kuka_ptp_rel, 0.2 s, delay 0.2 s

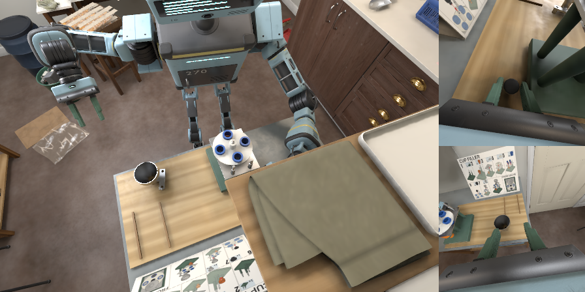R joints 110 108 -52 134 -80 64 18, 397 -412 337, 73 18 -66, 25 -97 0, 50. L joints 79 29 -47 73 -92 70 -57, 624 123 36, 13 -70 -71, -99 -16 -1, 36. Torso joints 397. Base. Camera 849 -69 900, -46 7 -89, 17 99 0

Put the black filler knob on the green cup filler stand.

L: PTP_REL {A1 0.38, A2 0.42, A3 0.13, A4 0.89, A5 0.14, A6 0.47, A7 0.83}
L: GRIP(24.2)
